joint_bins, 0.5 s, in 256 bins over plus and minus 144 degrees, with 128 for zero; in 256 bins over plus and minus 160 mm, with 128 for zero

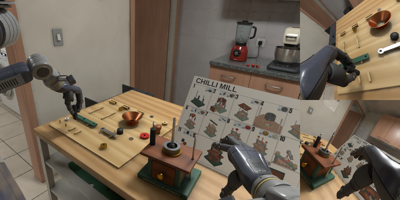R joints 36 51 -50 46 115 -81 -85, 580 -140 1034, 5 65 -75, 26 72 64, 96, tips 15 -12 123, 21 106 124, 4 106 125, -13 107 122, -28 104 102. L joints -13 -38 41 138 5 -73 33, 255 376 988, 1 1 -100, -69 -73 -1, 9, tips 15 -33 124, 23 -57 125, 6 -58 125, -10 -43 56, -22 -42 51. Torso joints 703. Base. Camera 270 -473 1392, 31 86 -40, 94 -33 3

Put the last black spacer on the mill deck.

128 128 128 128 128 128 128 255 128 128 128 128 128 128 128 128 128 128 128 128 128 128 128 114 150 121 130 109 106 129 0 128 125 127 128 129 128 128 130 127 128 128 128 128 128 128 128 128 128 128
